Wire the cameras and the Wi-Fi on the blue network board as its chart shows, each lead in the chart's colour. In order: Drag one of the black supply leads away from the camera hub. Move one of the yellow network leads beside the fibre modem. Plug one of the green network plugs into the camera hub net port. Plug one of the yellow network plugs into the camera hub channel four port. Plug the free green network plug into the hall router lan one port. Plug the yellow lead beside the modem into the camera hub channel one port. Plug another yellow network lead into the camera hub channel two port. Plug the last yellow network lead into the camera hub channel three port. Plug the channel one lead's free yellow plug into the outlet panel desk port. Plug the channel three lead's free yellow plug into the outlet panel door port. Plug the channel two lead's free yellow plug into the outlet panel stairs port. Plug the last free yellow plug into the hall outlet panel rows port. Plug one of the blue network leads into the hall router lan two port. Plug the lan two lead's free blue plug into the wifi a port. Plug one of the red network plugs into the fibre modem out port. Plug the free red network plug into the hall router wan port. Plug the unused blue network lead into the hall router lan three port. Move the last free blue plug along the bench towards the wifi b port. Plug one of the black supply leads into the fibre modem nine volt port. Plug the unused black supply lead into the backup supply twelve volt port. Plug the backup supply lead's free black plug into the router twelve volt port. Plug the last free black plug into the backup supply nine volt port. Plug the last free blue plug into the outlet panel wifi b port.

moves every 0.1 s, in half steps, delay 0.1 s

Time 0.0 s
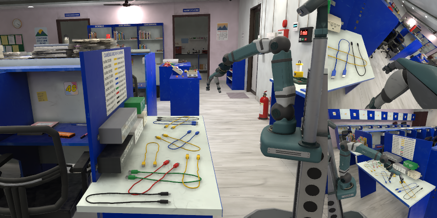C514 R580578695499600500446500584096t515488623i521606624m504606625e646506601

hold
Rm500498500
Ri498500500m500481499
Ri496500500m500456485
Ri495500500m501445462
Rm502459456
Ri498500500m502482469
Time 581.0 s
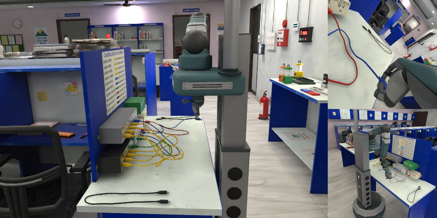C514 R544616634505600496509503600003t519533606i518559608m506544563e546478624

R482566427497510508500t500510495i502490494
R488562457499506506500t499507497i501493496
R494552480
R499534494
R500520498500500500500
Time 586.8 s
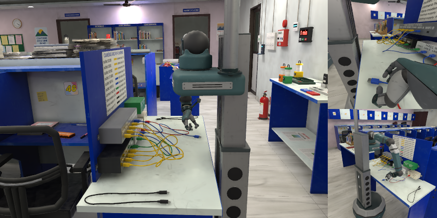C514 R541626624548578460436500423016t517525606i517568607m506543574e532508628

R506520457500504500500t500505499i500496499m500500498
R506528471t500500501i500500501m500500501
R503534488i500501501
R500532498
R500526498502500500500
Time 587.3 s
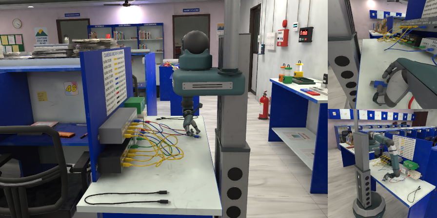C514 R542633618548577459435500424014t517527607i517567608m506543574e533513627

R500514500
hold
hold
hold
Rt500505500i500495500
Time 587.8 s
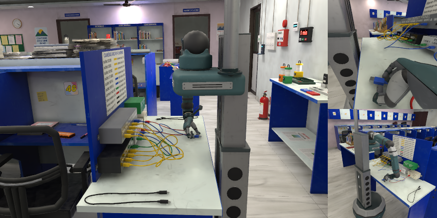C514 R542634618548578460435500424014t517526607i517567608m506543574e533514627

hold
Ri500495500
Ri500495500
Rt500501500i500495500
Rt500498500i501495500
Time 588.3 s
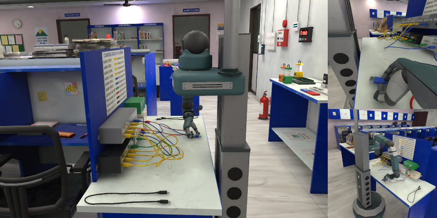C514 R542634618548578460435500424005t517531607i518560608m506543574e533514627

Rt500501499i500497499
Rt501509496i502491495m500500498
Rt502516493i503486492m500500497
Rt501511495i502490494m500500497
Rt500508496i501492496m500500497
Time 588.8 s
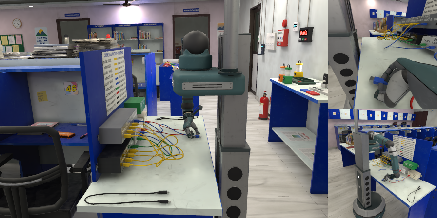C514 R542634618548578460435500424003t518532607i518558608m506543571e533515627

Rm500500497
R500496500m500500497
R500486500m500500497
R500470500
R500454500i502492496m500500497
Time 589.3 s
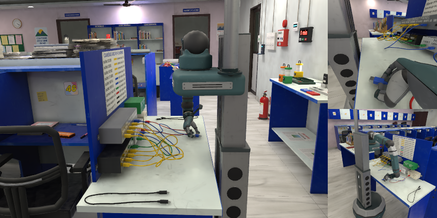C514 R542631618548578460435501424003t518533607i518559608m507543567e533511627

R500452500
R500462500t501508496i502491495m500501497
R500476498t500507496
hold
Rm500501499
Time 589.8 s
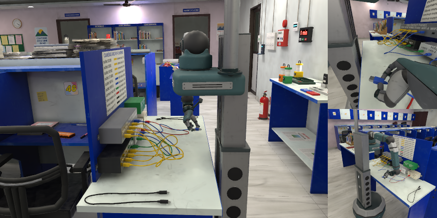C514 R542623618548578460435501424003t518533606i519558608m507544563e533503628

hold
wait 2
R500506502502498504500
R499516506507494507500
R497528510513490511500
R497536510517486515500
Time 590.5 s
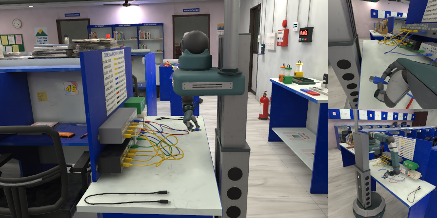C514 R542626619547581463437501422004t518533606i519558608m507545563e533504628

R499538508515486515500
R499534506511490511500t500509495i501490494
R500524504t500508496i501491495
R500512502504498502500t501507496
R500504500
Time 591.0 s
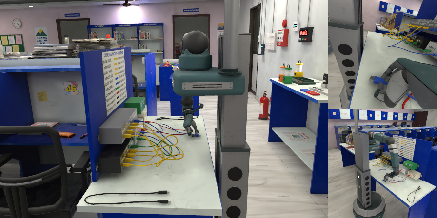C514 R541634621542587475444503417004t518533607i518558608m507545563e533506628

Rt500507496
hold
hold
hold
hold
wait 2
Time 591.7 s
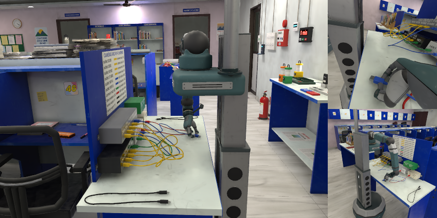C514 R541634621542588476444504417004t519533607i518558608m507545563e533506628

Rt500504498i501496498
Rt499500500i500499500
Rt500498500i500502500
Rt500495502i499504500
Rt499491500i499511499m500499503
Rt499491500i499510499m500499507
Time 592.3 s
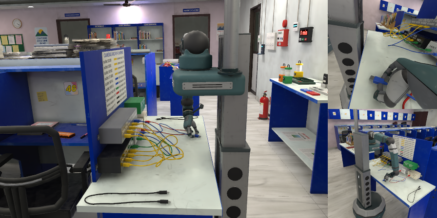C514 R541634621542588476444504417012t518528608i518564608m507545563e533506628

Rt499496499i499506499m500498507
Rm500499507
Rm500500505
hold
R502492500
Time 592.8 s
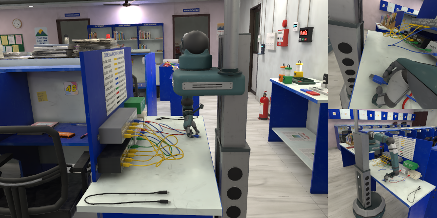C514 R541634621542588476444504417018t517524607i517570607m507543573e533506628

R502478500m500500501
R501466510
R502460528
R503462538498502500500
R503472536
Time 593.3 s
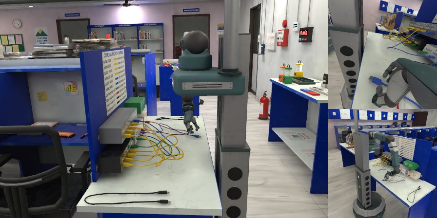C514 R542626625541588476444504417018t517524607i517570607m507543574e533500628

R502484524
R501494512
hold
hold
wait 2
R499504486496506494500t500502499i500499500
